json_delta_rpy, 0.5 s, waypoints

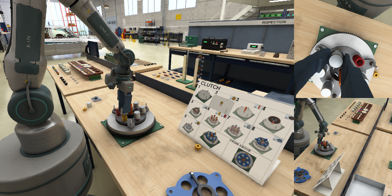R 356 83 132, -12 -4 -99, -32 95 0, 30. Base. Camera 269 -588 494, 28 86 -42, 95 -31 -1

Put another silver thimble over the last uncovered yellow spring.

{"arm": {"position": {"x": -0.1, "y": -0.3, "z": -6.5}, "grip": 0.00}, "base": {"forward": -0.1, "left": 0.2, "turn_left": 0.0}}
